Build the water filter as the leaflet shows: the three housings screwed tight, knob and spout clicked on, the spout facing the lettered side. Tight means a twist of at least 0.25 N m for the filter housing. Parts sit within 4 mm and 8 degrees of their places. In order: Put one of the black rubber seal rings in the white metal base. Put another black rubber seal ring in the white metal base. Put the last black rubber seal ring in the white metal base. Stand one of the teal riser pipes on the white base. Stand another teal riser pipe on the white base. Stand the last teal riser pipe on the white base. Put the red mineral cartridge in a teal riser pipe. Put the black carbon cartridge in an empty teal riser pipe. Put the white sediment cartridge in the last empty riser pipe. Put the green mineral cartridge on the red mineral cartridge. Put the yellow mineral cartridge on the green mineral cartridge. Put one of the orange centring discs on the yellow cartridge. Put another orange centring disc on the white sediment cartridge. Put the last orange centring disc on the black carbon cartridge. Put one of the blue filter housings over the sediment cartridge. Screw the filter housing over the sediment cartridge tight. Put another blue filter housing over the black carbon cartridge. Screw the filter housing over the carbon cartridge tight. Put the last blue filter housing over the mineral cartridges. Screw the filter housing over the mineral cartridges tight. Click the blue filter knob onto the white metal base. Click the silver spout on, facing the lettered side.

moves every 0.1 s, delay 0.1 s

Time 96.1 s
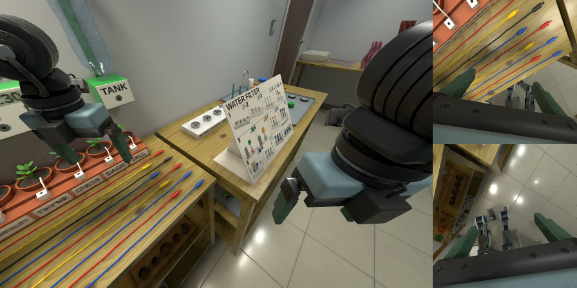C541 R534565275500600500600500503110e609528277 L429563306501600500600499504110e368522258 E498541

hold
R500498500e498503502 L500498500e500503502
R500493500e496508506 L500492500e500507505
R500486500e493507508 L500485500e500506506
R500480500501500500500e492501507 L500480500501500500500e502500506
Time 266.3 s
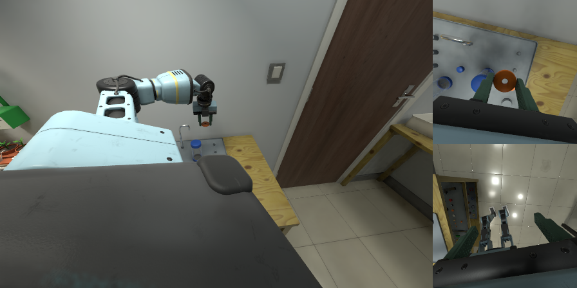C540 R567570213499600500540500408110e592550150 L480603414498598518599500511043e421543355 E566539

L497500500 B461516565
B459516567
B461516565
B465514558
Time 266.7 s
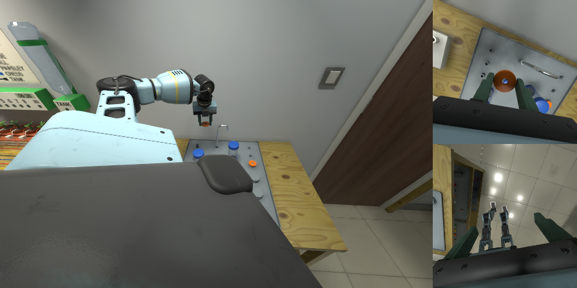C540 R567570213500600500540500408110e593550150 L480604414498598517599500511043e422543355 E566539

B472512548
B480508534
B490504517
hold
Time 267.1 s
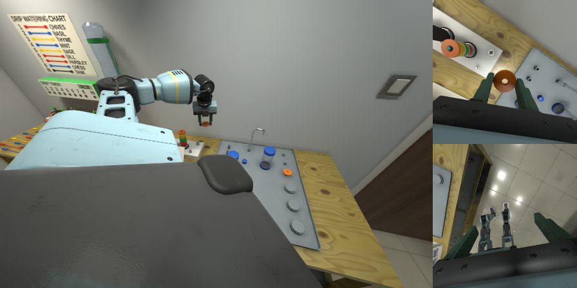C540 R567570213500600500540500408110e594550150 L481604414499598518599499511043e423543355 E566539

hold
hold
hold
hold
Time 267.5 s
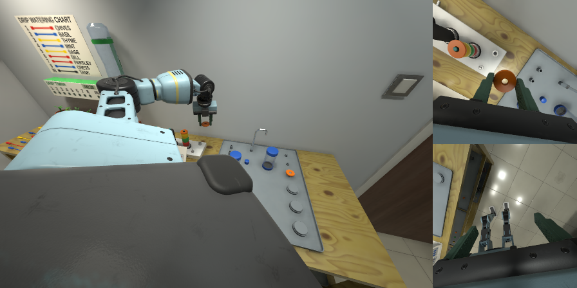C540 R567570213500600500540500408110e593550150 L480604414498598518599500511043e422543355 E566539

hold
hold
hold
hold
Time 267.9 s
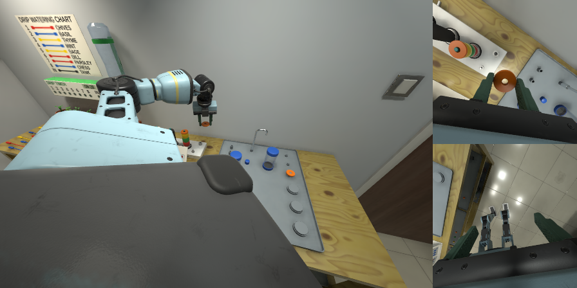C540 R567570213500600500540500408110e593550150 L480604414498598518599500511043e422543355 E566539

L498500500
L487499503500497500500
L474499506500493500500
L461498509500490500500
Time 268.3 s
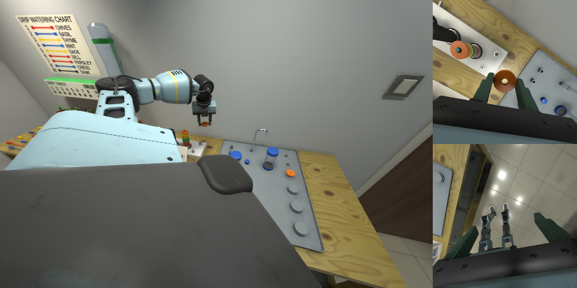C540 R567570213500600500540500408110e593550150 L478603414498598518599500513043e421542354 E566539

L452497511500488500500
L448497512500488500500
L447497512500487500500
L448497512500487500500e487496490
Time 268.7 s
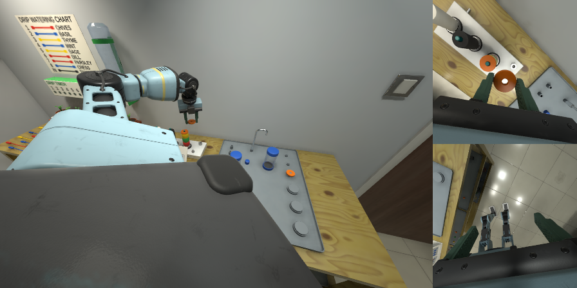C540 R567570213500600500540500408110e593550150 L459602419495598517596500529043e414537350 E566539

L448497512500487500500e489499491
L448497512500487500500
L447497512500487500500
L447498512501487500500
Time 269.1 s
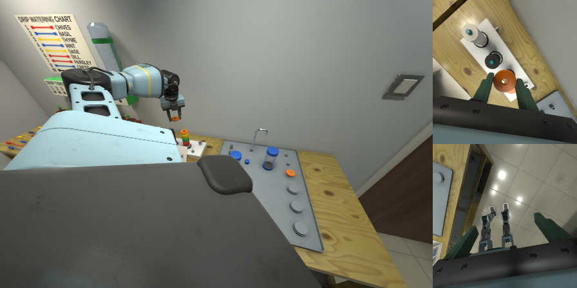C540 R567570213500600500540500408110e593550150 L435601425492598515588499548043e409536346 E566539

L449499512501488500500
L454502511500489500500
L461507509500490501500
L473512507500492501500
